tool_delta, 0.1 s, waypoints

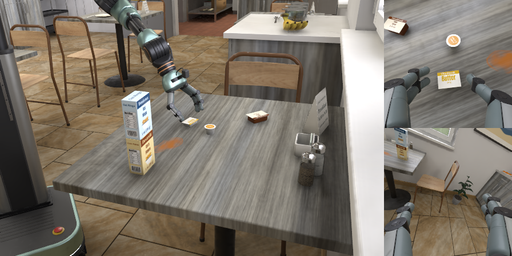R -813 341 752, 78 34 -53, -41 -38 -83, 126, tips 0 -75 146, 12 74 147, -12 74 147. L -20 461 1096, 45 84 -30, -69 11 -72, 69, tips 0 44 145, 12 -42 146, -12 -42 146. Camera 1252, -1 43 90, 100 3 0

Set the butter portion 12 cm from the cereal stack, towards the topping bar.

R500499500 L491502518500499500501t500500500i500500500m500500500
